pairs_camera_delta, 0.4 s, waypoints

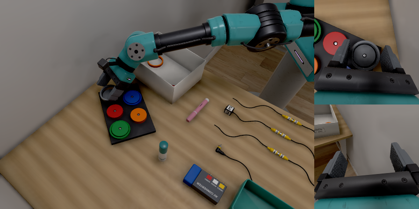R 200 -551 900, -89 41 19, -40 -91 12, 94. L -171 -52 791, -60 73 31, -57 -67 47, 65. Camera 677, 3 -58 -81

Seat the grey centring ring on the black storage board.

L: position x=+2 y=+3 z=+7 rotation rx=-3.2 ry=-3.2 rz=+2.3 grip=-9
